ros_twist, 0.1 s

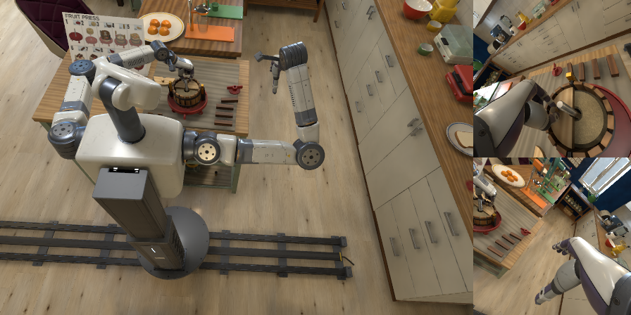R 375 -459 1286, 0 0 -100, 100 0 0, 96, tips 15 -12 123, 21 106 124, 4 106 125, -13 107 122, -28 104 102. L 623 -80 1015, -2 -3 -100, -47 88 -2, 3, tips 15 -34 124, 16 -59 125, 6 -45 63, -10 -43 55, -22 -42 51. Base. Camera -428 -269 2023, 51 -6 -86, 2 -100 8

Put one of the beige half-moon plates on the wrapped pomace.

right_twist: {linear: {x: 0.000, y: 0.000, z: 0.000}, angular: {x: 0.00, y: 0.00, z: 0.00}}
right_gripper: {position: 0.096}
right_thumb: {thumb_x: 0.000, thumb_y: 0.000, thumb_z: 0.000}
right_index: {index_x: 0.000, index_y: 0.000, index_z: 0.000}
right_middle: {middle_x: 0.000, middle_y: 0.000, middle_z: 0.000}
right_ring: {ring_x: 0.000, ring_y: 0.000, ring_z: 0.000}
right_little: {little_x: 0.000, little_y: 0.000, little_z: 0.000}
left_twist: {linear: {x: 0.000, y: -0.001, z: 0.006}, angular: {x: 0.00, y: 0.00, z: 0.00}}
left_gripper: {position: 0.003}
left_thumb: {thumb_x: -0.005, thumb_y: 0.036, thumb_z: 0.005}
left_index: {index_x: -0.005, index_y: -0.036, index_z: 0.005}
left_middle: {middle_x: 0.000, middle_y: 0.000, middle_z: 0.000}
left_ring: {ring_x: 0.000, ring_y: 0.000, ring_z: 0.000}
left_little: {little_x: 0.000, little_y: 0.000, little_z: 0.000}
cmd_vel: {linear: {x: 0.000, y: 0.000}, angular: {z: 0.00}}
